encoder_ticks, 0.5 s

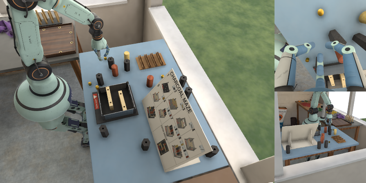R joints -20 0 129 -5 42 69, 304 114 111, 0 0 -100, 71 -70 0, 30, tips 0 -23 147, 20 11 146, -20 11 147. Torso joints 238. Base. Camera 321 -721 932, 14 53 -84, 97 -24 1
1817,2053,3511,1990,2532,2830,30,0,-23,147,20,11,146,-20,11,147,238,0,0,2048

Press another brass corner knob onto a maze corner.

1715,2188,3437,1963,2479,2715,29,0,-23,147,20,12,146,-20,11,147,238,0,0,2048
